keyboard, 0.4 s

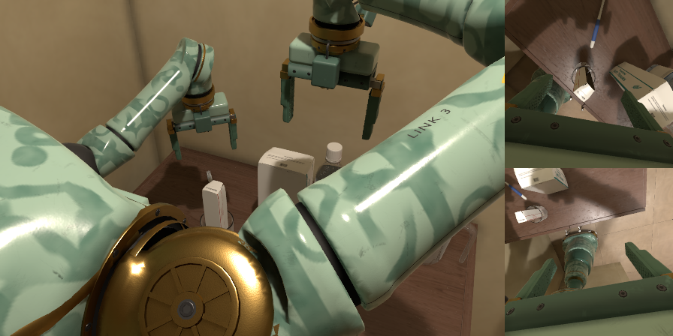R 104 356 553, 0 100 0, 91 0 -40, 110. L -111 563 775, 3 100 8, 97 -5 22, 110. Camera 835, -1 63 78, 100 2 0

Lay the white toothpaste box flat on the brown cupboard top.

L> d16 f36 s30 k3 e31 j3
